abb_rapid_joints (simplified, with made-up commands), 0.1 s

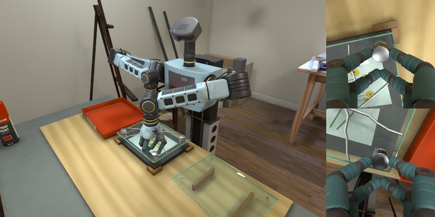R joints 116 26 -99 125 -70 79 -12, 308 -28 83, 0 0 -100, 29 -96 0, 22, tips 19 -19 131, 19 18 131, -19 5 127, -19 -5 127. L joints 126 41 -125 99 -65 77 34, 488 198 83, 0 0 -100, 98 -21 0, 22, tips 19 19 131, 19 -19 130, -19 -6 126, -19 6 126. Torso joints 724. Base. Camera 871 707 613, -58 -67 -47, -74 67 -2
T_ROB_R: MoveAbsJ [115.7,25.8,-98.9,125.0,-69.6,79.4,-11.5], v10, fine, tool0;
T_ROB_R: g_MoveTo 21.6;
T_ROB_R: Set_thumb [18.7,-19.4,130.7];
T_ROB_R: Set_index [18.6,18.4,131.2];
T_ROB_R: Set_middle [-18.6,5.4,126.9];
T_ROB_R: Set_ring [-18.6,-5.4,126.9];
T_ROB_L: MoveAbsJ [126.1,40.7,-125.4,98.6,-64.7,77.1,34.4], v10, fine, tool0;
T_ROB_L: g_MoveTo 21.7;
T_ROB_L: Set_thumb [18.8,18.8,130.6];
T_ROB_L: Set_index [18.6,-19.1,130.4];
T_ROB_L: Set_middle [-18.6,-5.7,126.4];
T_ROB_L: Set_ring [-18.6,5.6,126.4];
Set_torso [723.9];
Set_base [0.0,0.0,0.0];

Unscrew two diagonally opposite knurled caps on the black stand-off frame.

T_ROB_R: MoveAbsJ [111.6,28.5,-96.0,125.1,-71.8,83.3,-51.5], v200, fine, tool0;
T_ROB_R: g_MoveTo 6.5;
T_ROB_R: Set_thumb [18.6,-1.5,123.7];
T_ROB_R: Set_index [18.6,-8.7,118.2];
T_ROB_R: Set_middle [-18.6,-7.6,119.9];
T_ROB_R: Set_ring [-18.6,7.7,119.9];
T_ROB_L: MoveAbsJ [126.2,39.0,-126.5,95.7,-63.3,76.7,71.0], v150, fine, tool0;
T_ROB_L: g_MoveTo 6.8;
T_ROB_L: Set_thumb [18.8,2.9,124.6];
T_ROB_L: Set_index [18.6,6.6,118.6];
T_ROB_L: Set_middle [-18.6,5.9,120.5];
T_ROB_L: Set_ring [-18.6,-6.1,120.7];
Set_base [0.1,0.0,0.0];
